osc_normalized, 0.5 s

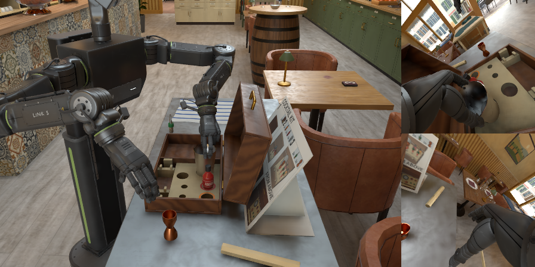R 574 -395 255, 0 0 -100, 100 0 0, 81, tips 13 -10 103, 18 89 104, 3 90 105, -11 90 102, -24 88 86. L 481 11 125, -1 -7 -100, -70 72 -4, 71, tips 12 2 105, 20 -83 106, 5 -80 105, -8 -35 47, -18 -35 43. Base. Camera 1035 -824 694, -50 74 -45, 83 56 -1

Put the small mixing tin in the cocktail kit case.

[0.000, 0.000, 0.000, 0.000, 0.000, 0.000, -1.00, 0.000, 0.000, 0.000, 0.000, 0.000, 0.000, 0.000, 0.000, 0.000, 0.000, 0.000, 0.000, 0.000, 0.000, 0.000, -0.004, 0.002, -0.034, 0.000, 0.000, 0.000, -0.39, 0.000, 0.066, 0.004, 0.000, -0.034, -0.003, 0.003, -0.029, -0.001, 0.000, 0.000, 0.000, 0.000, 0.000, 0.000, 0.000, 0.000, 0.000]
